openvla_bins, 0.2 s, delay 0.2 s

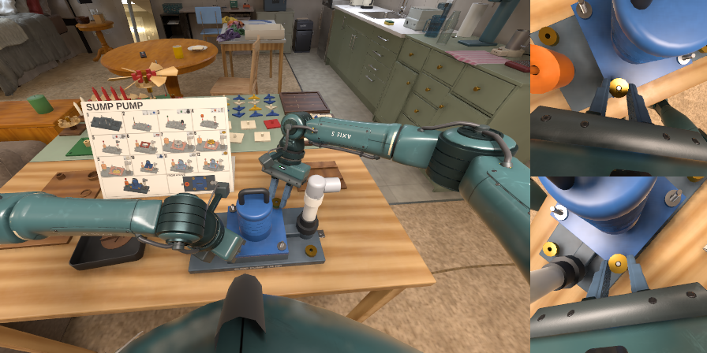R 34 64 592, -20 87 45, -84 -39 39, 27. L -81 159 496, 19 46 87, 86 35 -37, 27. Base. Camera 547, 0 -72 -70

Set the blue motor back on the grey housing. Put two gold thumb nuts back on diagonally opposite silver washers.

128 128 128 128 128 128 95 128 128 128 128 128 128 94 128 128 128
